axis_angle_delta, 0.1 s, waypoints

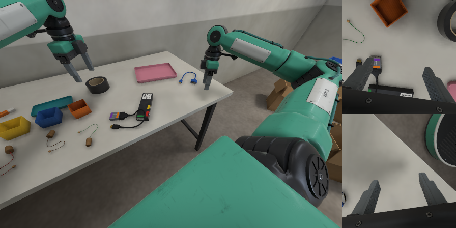R 437 -504 85, -9 13 -99, -73 66 15, 66. L 684 -32 188, 0 0 -100, 78 -62 0, 84. Camera 119 -50 423, 55 -40 -73, -59 -81 0

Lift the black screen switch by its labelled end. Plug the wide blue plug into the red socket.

right position: 1.7 -1.1 0.0; rotation: 0.21 -0.08 0.97 9.4
left position: -0.9 -1.8 -0.9; rotation: -0.03 -0.05 -1.00 7.6
